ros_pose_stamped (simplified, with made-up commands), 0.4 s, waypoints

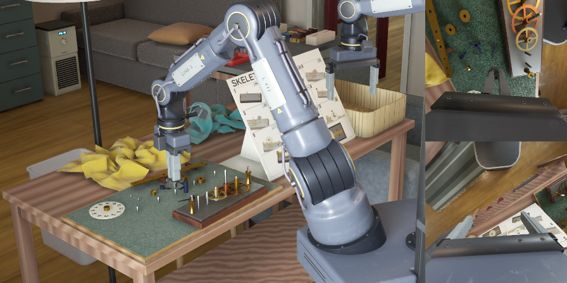R 443 -42 1048, 0 0 -100, 0 100 0, 110. L 430 445 899, 1 1 -100, -97 -23 -1, 10. Base. Camera -1151 777 1632, 89 -25 -37, -28 -96 -4
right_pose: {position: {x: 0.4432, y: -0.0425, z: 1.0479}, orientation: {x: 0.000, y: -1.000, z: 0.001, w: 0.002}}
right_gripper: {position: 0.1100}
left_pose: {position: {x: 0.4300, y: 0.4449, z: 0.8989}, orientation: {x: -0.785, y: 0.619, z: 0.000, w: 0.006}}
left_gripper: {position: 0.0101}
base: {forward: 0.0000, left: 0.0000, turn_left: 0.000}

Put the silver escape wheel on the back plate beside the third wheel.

right_pose: {position: {x: 0.4433, y: -0.0423, z: 1.0479}, orientation: {x: 0.000, y: -1.000, z: 0.001, w: 0.000}}
left_pose: {position: {x: 0.3707, y: 0.3809, z: 0.9186}, orientation: {x: -0.759, y: 0.651, z: 0.001, w: 0.000}}
left_gripper: {position: 0.0001}
base: {forward: -0.0002, left: -0.0001, turn_left: 0.000}
